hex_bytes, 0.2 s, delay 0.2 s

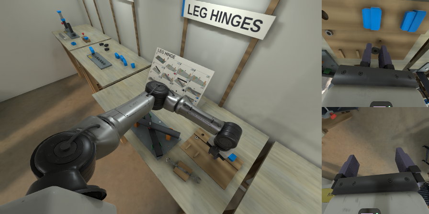R 264 388 -359, 0 100 0, 37 0 -93, 94. L 253 602 236, 1 100 0, 56 0 -83, 21. Base. Head 68 49. Camera 646, 0 75 66, 100 0 0

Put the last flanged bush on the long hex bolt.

8008008008008008000006E25F2778800800800FED800800800800800
